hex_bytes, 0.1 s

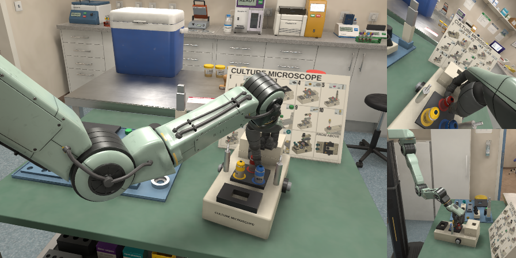R 180 441 708, 1 100 1, 41 -1 91, 0, tips 7 43 149, 34 70 150, 9 54 83, -13 50 75. Camera 561, 1 45 89, 100 -3 0

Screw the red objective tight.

800800800800800800FFF81C7F97FC7EF80C801800800800800800800
